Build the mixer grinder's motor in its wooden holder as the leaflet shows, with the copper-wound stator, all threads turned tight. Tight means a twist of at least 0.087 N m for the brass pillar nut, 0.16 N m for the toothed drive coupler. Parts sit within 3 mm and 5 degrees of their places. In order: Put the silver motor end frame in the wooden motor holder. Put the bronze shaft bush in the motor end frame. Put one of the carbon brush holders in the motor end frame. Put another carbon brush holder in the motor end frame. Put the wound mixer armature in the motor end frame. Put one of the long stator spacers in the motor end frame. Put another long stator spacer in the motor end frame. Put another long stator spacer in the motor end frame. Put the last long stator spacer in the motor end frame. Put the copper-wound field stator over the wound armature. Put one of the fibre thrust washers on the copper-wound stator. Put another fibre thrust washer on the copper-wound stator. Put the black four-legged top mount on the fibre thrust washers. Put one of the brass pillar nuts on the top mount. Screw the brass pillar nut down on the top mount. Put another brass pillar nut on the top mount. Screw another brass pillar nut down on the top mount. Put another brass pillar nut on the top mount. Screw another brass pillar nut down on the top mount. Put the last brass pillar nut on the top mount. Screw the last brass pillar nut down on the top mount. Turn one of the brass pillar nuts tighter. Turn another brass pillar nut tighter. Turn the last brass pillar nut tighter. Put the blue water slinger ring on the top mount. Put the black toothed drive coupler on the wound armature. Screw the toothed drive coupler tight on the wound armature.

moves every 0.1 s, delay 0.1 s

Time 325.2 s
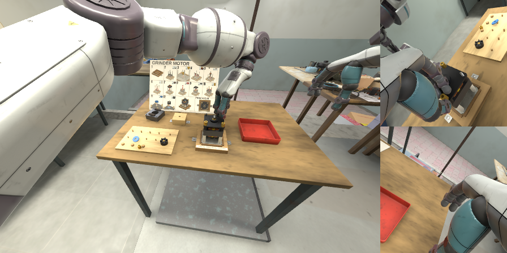C538 R621553354499600499512501599090t522503653i534613655m509613654e666519226 L534572362500600500562500579013t521458653i533425654m508425654e462505324 E504538

L500500500500496500500t500502500
L499500500500477500500t500501500e492501502
L498500501500456500500e478501503
L497500501500445499500m501499500e463500504
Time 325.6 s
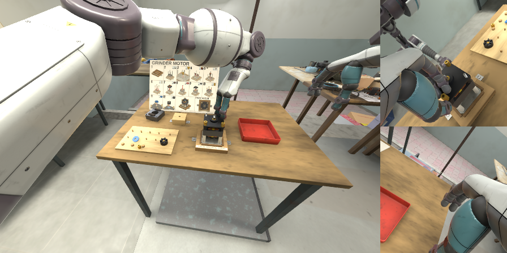C538 R621553354499600499512501599090t522503653i534613655m509613654e666519226 L534572362499600501534499594014t521459653i533425654m508425655e457506324 E504538

L496499500499443499500e452497502
L496499499499443499500e441501501
L497498499499444498500
L498499499499444498500e435492491
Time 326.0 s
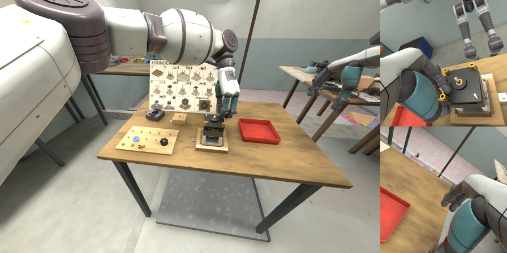C538 R621553355499600499512501599090t522503653i534613655m509613654e666519226 L533573362498600501454498589015t521460653i533425654m509424655e436505324 E504538

L498499499500443498500e439478483
L499499498500442497500e446466476
L499498497500443497500
L499498497500450497500e476450469
